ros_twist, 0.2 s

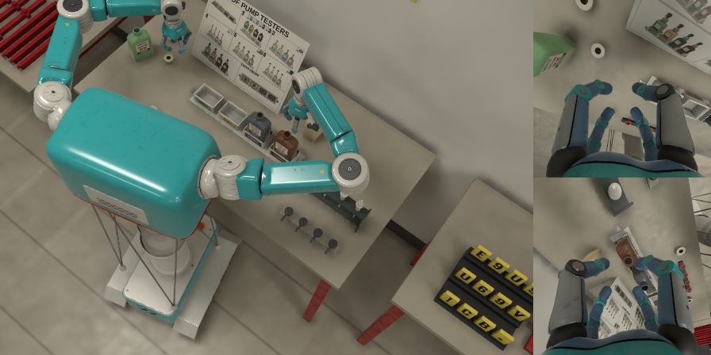R 354 -360 280, 1 1 -100, 0 100 1, 50, tips 0 -32 123, 32 0 123, 0 32 123, -32 0 123. L 519 156 180, 0 1 -100, 81 -58 0, 41, tips 0 28 124, 27 0 123, 0 -27 123, -27 0 123. Base. Camera -539 -562 1796, 40 13 -91, 40 -92 4

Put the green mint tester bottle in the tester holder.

right_twist: {linear: {x: 0.002, y: 0.000, z: -0.002}, angular: {x: 0.00, y: 0.00, z: 0.00}}
right_gripper: {position: 0.050}
right_thumb: {thumb_x: 0.000, thumb_y: 0.000, thumb_z: 0.000}
right_index: {index_x: 0.000, index_y: 0.000, index_z: 0.000}
right_middle: {middle_x: 0.000, middle_y: 0.000, middle_z: 0.000}
right_ring: {ring_x: 0.000, ring_y: 0.000, ring_z: 0.000}
left_twist: {linear: {x: 0.007, y: 0.197, z: -0.004}, angular: {x: 0.00, y: -0.01, z: 1.91}}
left_gripper: {position: 0.041}
left_thumb: {thumb_x: 0.000, thumb_y: 0.000, thumb_z: 0.000}
left_index: {index_x: 0.000, index_y: 0.000, index_z: 0.000}
left_middle: {middle_x: 0.000, middle_y: 0.000, middle_z: 0.000}
left_ring: {ring_x: 0.000, ring_y: 0.000, ring_z: 0.000}
cmd_vel: {linear: {x: 0.000, y: 0.000}, angular: {z: 0.00}}
